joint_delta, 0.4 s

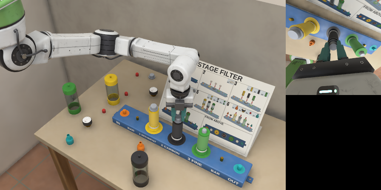R joints 11 66 83 85 -66 -95 64, 607 -426 164, 0 0 -100, 39 -92 0, 24. Torso joints 504. Base. Camera -144 -689 1002, 65 35 -68, 45 -89 -3

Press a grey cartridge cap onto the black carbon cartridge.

R498497502500504501501488 T498 B500500500
